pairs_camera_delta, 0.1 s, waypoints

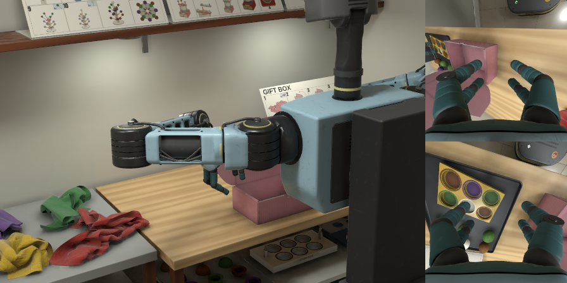R 407 76 1990, 3 94 33, -71 26 -66, 83, tips 18 -50 131, 19 50 131, -19 49 131, -19 -49 131. L 49 112 1751, 45 72 52, -73 64 -25, 46, tips 18 31 131, 19 -31 131, -19 -31 131, -19 30 131. Base. Camera 827, -3 -95 -32

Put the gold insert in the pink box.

R: position x=+48 y=-6 z=+47 rotation rx=+0.0 ry=+22.9 rz=+8.0 grip=+1 thumb thumb_x=+0 thumb_y=+0 thumb_z=+0 index index_x=+0 index_y=+0 index_z=+0 middle middle_x=+0 middle_y=+0 middle_z=+0 ring ring_x=+0 ring_y=+0 ring_z=+0 | L: position x=+1 y=+0 z=+0 rotation rx=-0.4 ry=+0.0 rz=+0.3 grip=+1 thumb thumb_x=+0 thumb_y=+0 thumb_z=+0 index index_x=+0 index_y=+0 index_z=+0 middle middle_x=+0 middle_y=-1 middle_z=+0 ring ring_x=+0 ring_y=+0 ring_z=+0 | base forward=+1 left=+0 turn_left=+0.0
